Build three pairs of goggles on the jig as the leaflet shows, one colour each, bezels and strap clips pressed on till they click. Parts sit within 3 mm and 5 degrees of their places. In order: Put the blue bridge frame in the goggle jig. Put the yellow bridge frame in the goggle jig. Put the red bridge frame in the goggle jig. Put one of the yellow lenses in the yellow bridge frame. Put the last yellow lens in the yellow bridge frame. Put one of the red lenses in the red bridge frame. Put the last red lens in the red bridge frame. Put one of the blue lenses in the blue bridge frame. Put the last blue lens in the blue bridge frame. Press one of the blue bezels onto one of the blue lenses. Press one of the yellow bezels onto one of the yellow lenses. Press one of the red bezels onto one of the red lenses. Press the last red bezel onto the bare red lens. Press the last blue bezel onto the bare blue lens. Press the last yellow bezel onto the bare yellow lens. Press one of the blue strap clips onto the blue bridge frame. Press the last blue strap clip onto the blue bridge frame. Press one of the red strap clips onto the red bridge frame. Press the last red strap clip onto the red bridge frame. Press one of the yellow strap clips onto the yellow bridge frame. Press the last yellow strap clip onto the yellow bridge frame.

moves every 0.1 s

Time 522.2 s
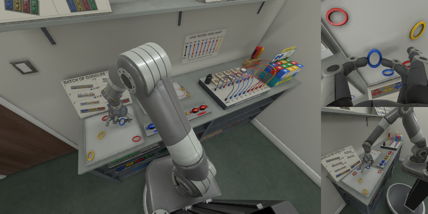C551 R437671357493600500400493504033t500470658i530597676m500527660r470595676e495535308

R542500501500519499500
R542499501499518499500
R542500502499518500500
R542501502500518500500
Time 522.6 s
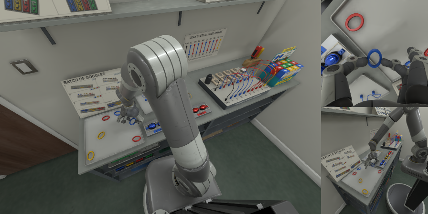C551 R456671358493600502406493533033t500470658i530597676m500527660r470595676e502530304

R542500502500518499500
R542499502500519499500
R542500502500519499500
R542500502500518499500
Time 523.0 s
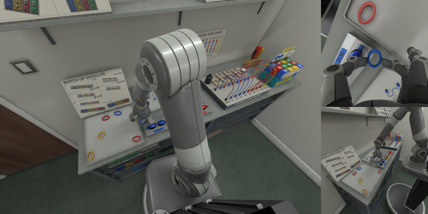C551 R475671359494600504419493559033t500470658i530597676m500527660r470595676e509526300

R542501502500518500500
R542501502500518500500
R541502501500518499500
R536503501500518499500
